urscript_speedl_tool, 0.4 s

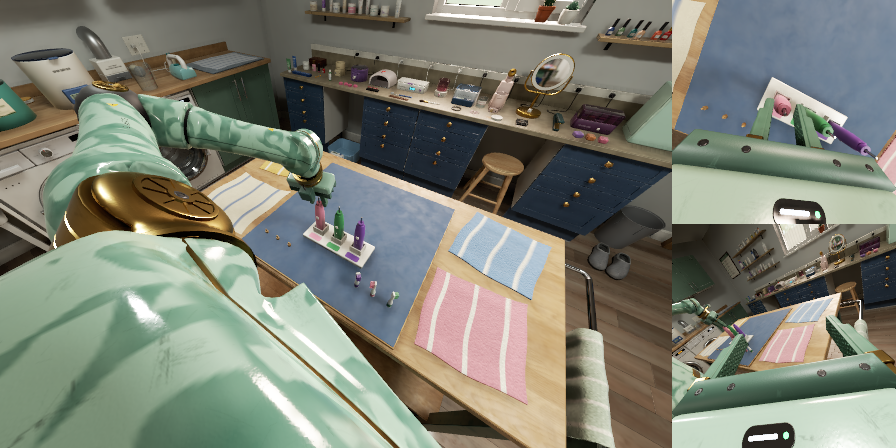R 421 355 -152, 7 4 100, 97 22 -8, 110. L -50 442 478, 11 94 32, 94 0 -33, 29. Base. Camera 602, 0 75 66, 100 0 0

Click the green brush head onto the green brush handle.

speedl(in_tool([0.000, 0.000, 0.000, 0.00, 0.00, 0.00]), a=5) # right
rq_move(0) # right
speedl(in_tool([-0.086, 0.036, -0.055, 0.02, -0.11, -0.61]), a=5) # left
rq_move(189) # left
set_base([0.000, 0.000, 0.000])
